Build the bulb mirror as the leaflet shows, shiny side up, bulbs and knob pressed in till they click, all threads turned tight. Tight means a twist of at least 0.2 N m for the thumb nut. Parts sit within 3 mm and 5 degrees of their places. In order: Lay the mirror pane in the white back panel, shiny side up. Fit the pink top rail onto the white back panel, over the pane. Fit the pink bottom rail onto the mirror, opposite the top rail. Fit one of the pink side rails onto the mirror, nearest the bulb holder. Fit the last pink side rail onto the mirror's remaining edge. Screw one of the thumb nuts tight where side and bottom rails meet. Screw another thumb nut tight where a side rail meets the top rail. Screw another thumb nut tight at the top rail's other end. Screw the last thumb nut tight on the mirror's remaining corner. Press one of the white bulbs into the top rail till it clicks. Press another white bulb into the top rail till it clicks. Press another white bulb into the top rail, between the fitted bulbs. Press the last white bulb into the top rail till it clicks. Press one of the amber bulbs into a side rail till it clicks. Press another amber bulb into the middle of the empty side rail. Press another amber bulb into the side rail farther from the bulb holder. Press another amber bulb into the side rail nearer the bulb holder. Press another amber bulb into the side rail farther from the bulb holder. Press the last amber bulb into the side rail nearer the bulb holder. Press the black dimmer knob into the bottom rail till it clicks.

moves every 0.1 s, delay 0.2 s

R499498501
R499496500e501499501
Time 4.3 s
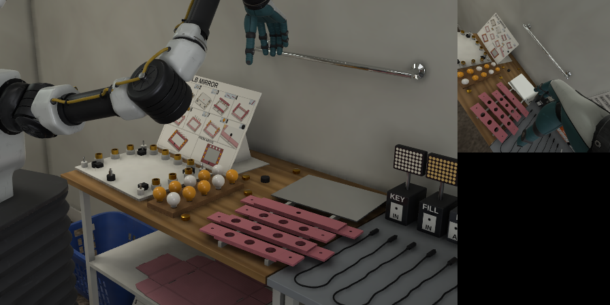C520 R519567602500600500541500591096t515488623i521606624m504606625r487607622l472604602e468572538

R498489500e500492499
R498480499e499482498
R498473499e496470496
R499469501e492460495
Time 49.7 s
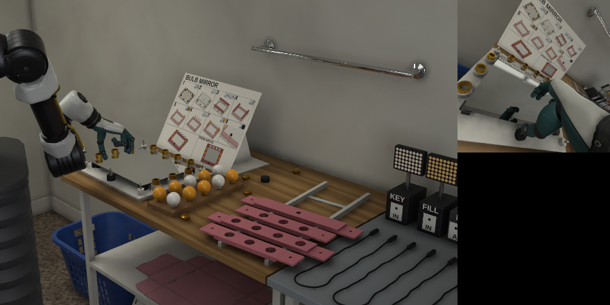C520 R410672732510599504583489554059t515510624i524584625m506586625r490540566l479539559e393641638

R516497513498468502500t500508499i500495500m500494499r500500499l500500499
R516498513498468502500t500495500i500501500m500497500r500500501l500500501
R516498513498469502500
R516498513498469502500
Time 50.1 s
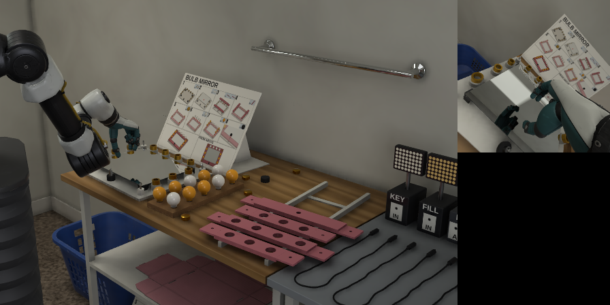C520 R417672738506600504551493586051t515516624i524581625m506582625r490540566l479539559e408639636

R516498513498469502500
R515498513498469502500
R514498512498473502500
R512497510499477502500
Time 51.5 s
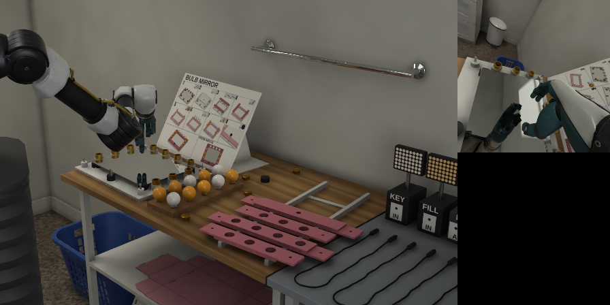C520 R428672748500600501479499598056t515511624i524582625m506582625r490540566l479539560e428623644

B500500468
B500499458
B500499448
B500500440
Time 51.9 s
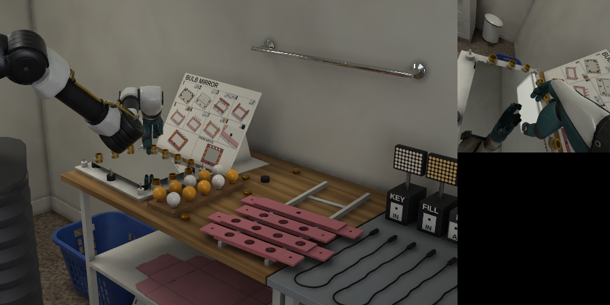C520 R436672743500600500484500599056t515511624i524582625m506582625r490540566l479539560e431623640

B501500433
B501499427
B500499422
B500499420
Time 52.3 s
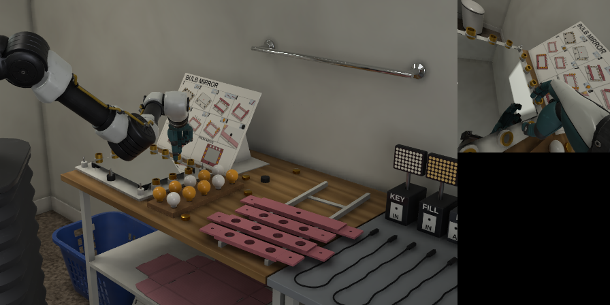C520 R463672725500600500501500600056t515511624i524582625m506582625r490540566l479539560e440623624

B500499418
B500499419
B500500420
B501500424
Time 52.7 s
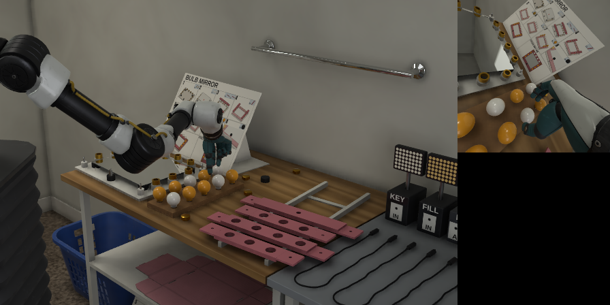C520 R496672690500600500527499596056t515511624i524582625m506582625r490540566l479539560e448623595

B501499429
B500499434
B500500443
B500500452
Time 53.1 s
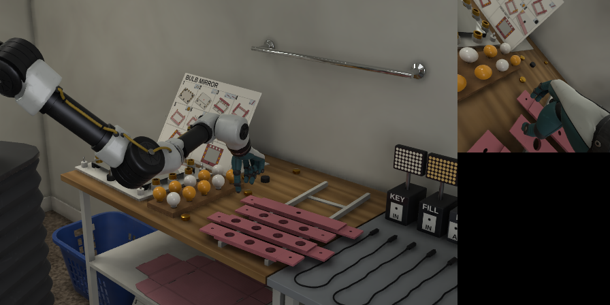C520 R514671658501600500545499589056t515511624i524582625m506582625r490540566l479539560e449623578

B500500461
R498498500500500500500 B500500471
B500500482
hold
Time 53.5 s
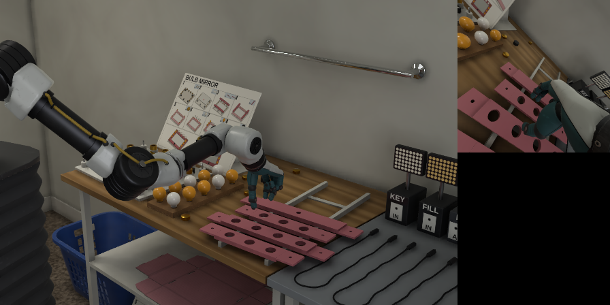C520 R524671630501600500559499581056t515511624i524582625m506582625r490540566l479539560e447623560

hold
hold
hold
R499498500
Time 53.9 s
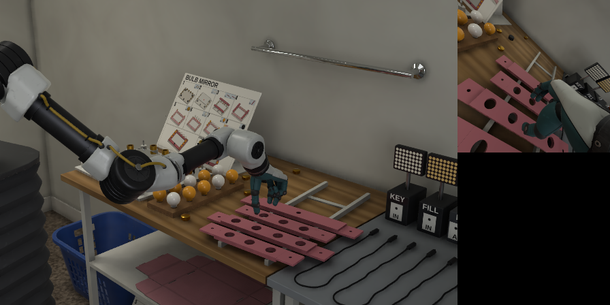C520 R525672626500600500561499579056t515511624i524582625m506582625r490540566l479539560e447623559

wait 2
R499498498
R501500491500501500500
R503502483500503500500
R502502485
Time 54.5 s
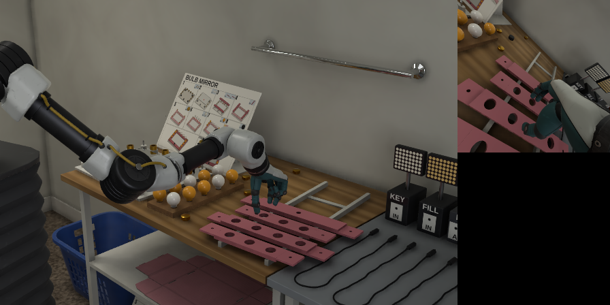C520 R525672627500600500561499580056t515511624i524582625m506582625r490540566l479539560e447623559

hold
hold
hold
hold
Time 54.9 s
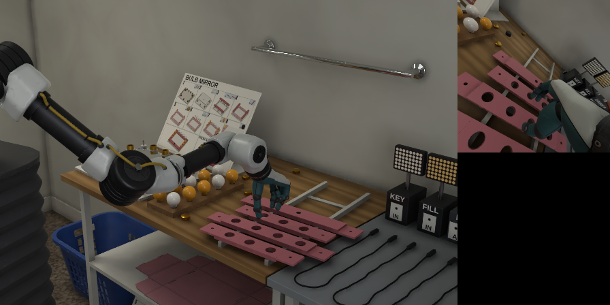C520 R527673622500600500563499578056t515511624i524582625m506582625r490540566l479539560e447623555

hold
hold
hold
R498511495499501500500
R498523491
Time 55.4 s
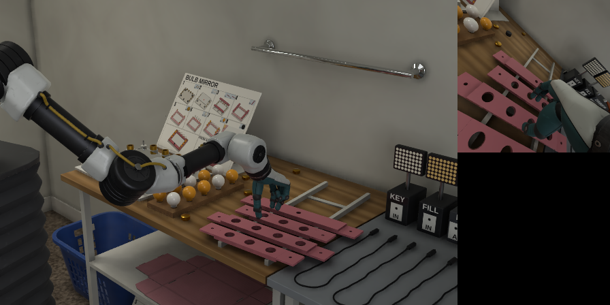C520 R527673622500600500563500578056t515511624i524582625m506582625r490540566l479539560e447623555

R497530492500501501500
R498525497
R499519500
R499513501
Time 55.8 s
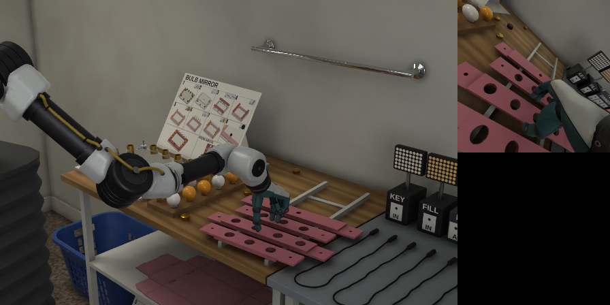C520 R526683619499600500564501577056t515511624i524583625m506582625r490540566l479539560e445625557

hold
R498500500
hold
hold
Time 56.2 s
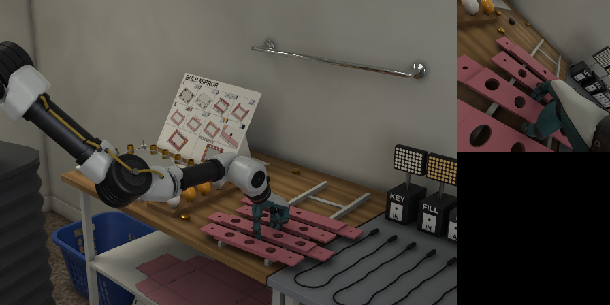C520 R526687620499600500564500577056t515511624i524583625m506582625r490540566l479539560e444626559

hold
Rt500505500i500495500m500495500
hold
Rt500505500i500495500m500495500
Rt500504500i500495500m500495500
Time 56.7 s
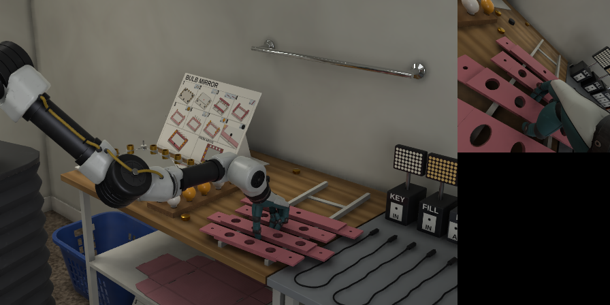C520 R526687619499600500564500577052t515513624i524580625m506580625r490540566l479539560e444626559

Rt500506500i500497500m500497499
Rt501523496i499490499m500490497r500500497l500500498
Rt503539488i498482496m499483494l501500497
Rt504543485i498479495m499480493
Rt504543484i498477494m499477492r500500497l501501497
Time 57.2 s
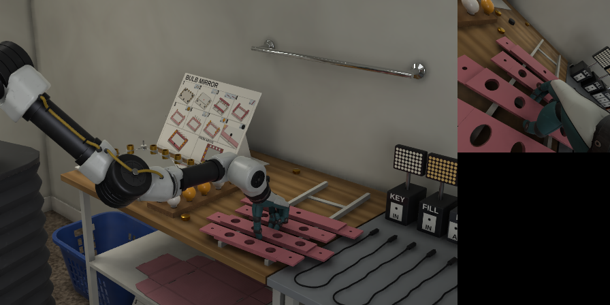C520 R526687619499600500564500577044t515517624i523577625m506577625r490540564l479539558e444626559

Rr500500497
Rl500500498
Rr500500497l500500498
hold
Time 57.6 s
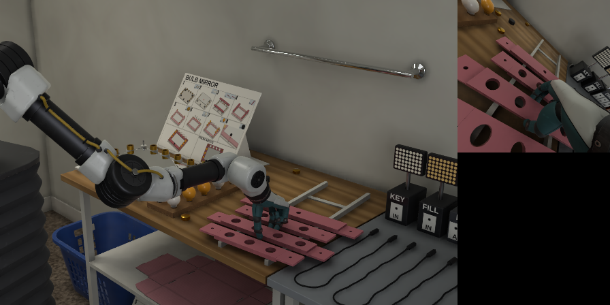C520 R526687619499600500564500577043t515518624i523577625m506577625r490540561l479540555e444626559

R499497500r500500497l500501498
R499493500
R499486500m500478493r499501498l500501498
R499475501500502499500
R498466502500506499500
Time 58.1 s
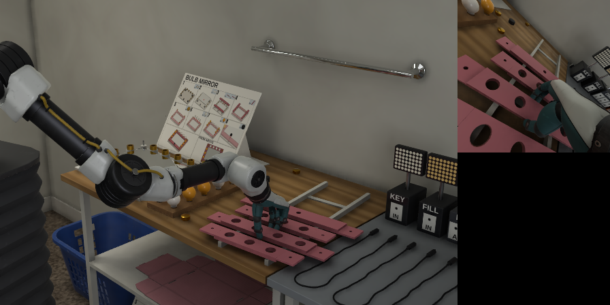C520 R526686619499600500564501577043t515518624i523577625m506577625r491540558l479541553e445626558

R496466506499515500500r500501499l500501499
R494473510499525500500
R493484513500530500500
R493491514500530500500r500502499
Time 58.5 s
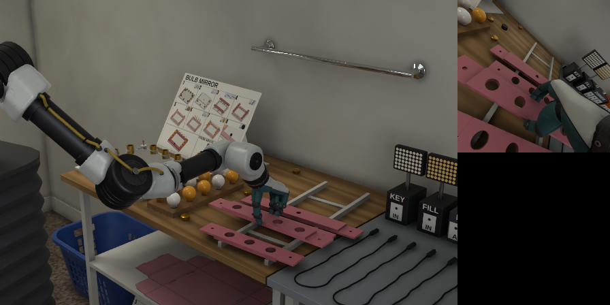C520 R526675621500600499574501567043t515518624i524577625m506577625r490541557l478542551e444626556

R494494513500527500500
R495496510500522500500
R496497507500515500500
R497498504499509500500
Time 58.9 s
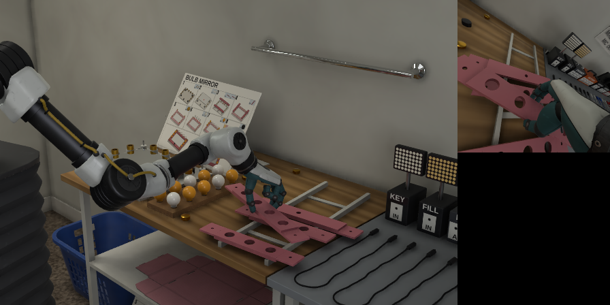C520 R524672626500600500594500534043t515518624i524577625m506577625r490543556l478542551e439631566

R497498502499505500500
R498498500500502499500
hold
hold
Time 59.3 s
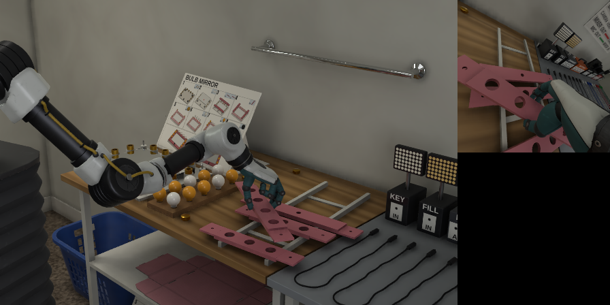C520 R523672628499600499598501522043t515518624i524577625m506577625r490543556l478542551e438631569

hold
B500500503
B502500511
B505499522
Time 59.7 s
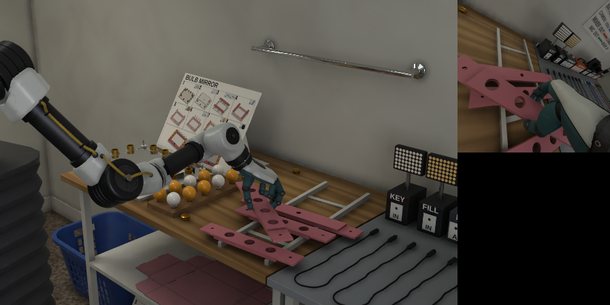C520 R523672628500600500598500522043t515518624i524577625m506577625r490543556l478542551e438631569

B507499534
B509499546
B511499556
B512499565
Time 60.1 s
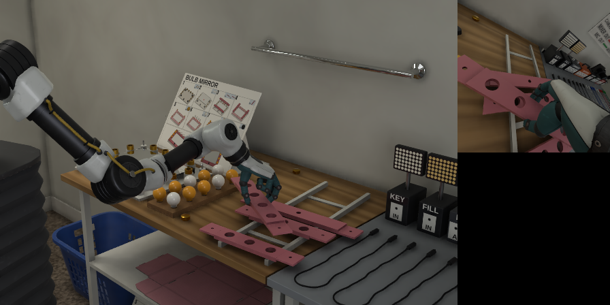C520 R521671639500600500596500528043t515518624i524577625m506577625r490543556l478542551e440631576

B513499571
B514499577
B515499579
Rt505542484 B516499581
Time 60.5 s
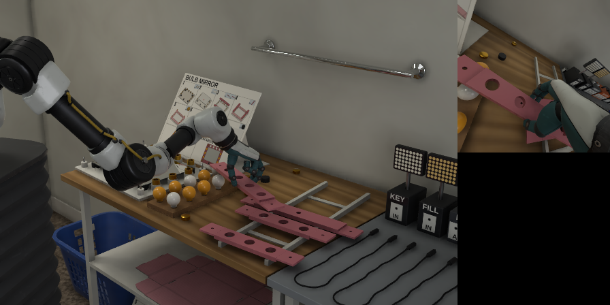C520 R508672680500600500588500547043t515518624i524577625m506577625r490543556l478542551e442631604

B516499580
B514499576
B513499571
B512499564
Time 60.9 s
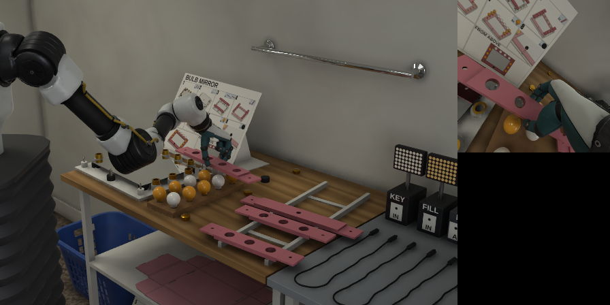C520 R488672716500600500576500564043t515518624i524577625m506577625r490543556l478542551e439631625

R499497498 B511499556
B509499546
B507499536
B504500523
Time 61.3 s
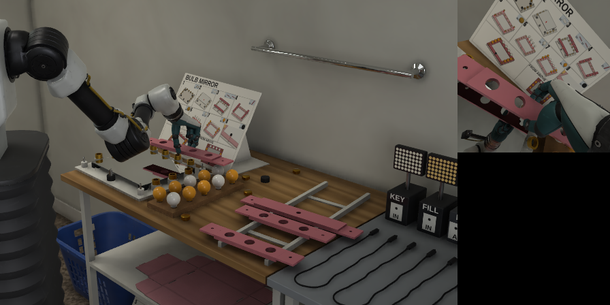C520 R460672748500600500561500579043t515518624i524577625m506577625r490543556l478542551e430631650

B502500511
hold
hold
hold
